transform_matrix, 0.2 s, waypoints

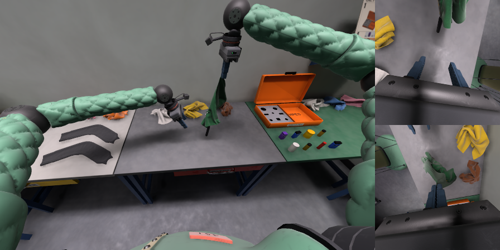R 701 -226 1201, 0 1 -100, 100 -1 0, 2. L 669 -39 952, 0 -46 -89, -100 0 0, 59. Base. Head -5 44. Camera 146 -9 1442, 71 -6 -70, -9 -100 0
right matrix: 0.006 1.000 0.000 0.701 1.000 -0.006 0.006 -0.226 0.006 -0.001 -1.000 1.201; gripper: 0.002
left matrix: -0.001 -1.000 0.001 0.669 -0.886 0.001 -0.463 -0.039 0.463 -0.001 -0.886 0.952; gripper: 0.059
base: 0.000 0.000 0.000
head: -0.088 0.767

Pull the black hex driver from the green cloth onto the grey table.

right matrix: 0.006 1.000 0.000 0.701 1.000 -0.006 0.005 -0.225 0.005 0.000 -1.000 1.210; gripper: 0.000
left matrix: 0.000 -1.000 -0.001 0.670 -0.828 0.001 -0.560 -0.049 0.560 0.001 -0.828 0.949
